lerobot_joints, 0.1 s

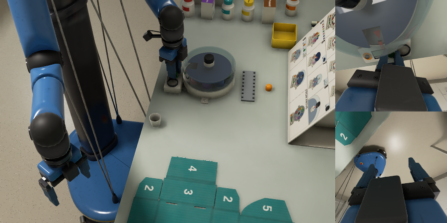R joints 34 8 102 0 -110 -34, 411 -442 144, 0 0 -100, 0 -100 0, 94. L joints -27 -21 113 0 -92 35, 277 114 45, 0 0 -100, 13 -99 0, 21. Torso joints 833. Base. Camera 1046 -717 1113, -47 48 -75, 75 66 -5
{"right_j1.pos": 34.3, "right_j2.pos": 8.5, "right_j3.pos": 101.6, "right_j4.pos": 0.0, "right_j5.pos": -110.0, "right_j6.pos": -34.3, "right_grip.pos": 100, "left_j1.pos": -27.2, "left_j2.pos": -21.3, "left_j3.pos": 113.0, "left_j4.pos": -0.1, "left_j5.pos": -91.6, "left_j6.pos": 34.8, "left_grip.pos": 22, "t1.pos": 832.8, "forward.pos": 0.0, "left.pos": 0.0, "turn_left.pos": 0.0}

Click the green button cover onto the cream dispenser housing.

{"right_j1.pos": 34.3, "right_j2.pos": 8.4, "right_j3.pos": 101.6, "right_j4.pos": 0.0, "right_j5.pos": -110.0, "right_j6.pos": -34.3, "right_grip.pos": 100, "left_j1.pos": -27.2, "left_j2.pos": -21.4, "left_j3.pos": 113.7, "left_j4.pos": -0.1, "left_j5.pos": -92.2, "left_j6.pos": 34.8, "left_grip.pos": 12, "t1.pos": 833.0, "forward.pos": -0.1, "left.pos": 0.2, "turn_left.pos": 0.0}
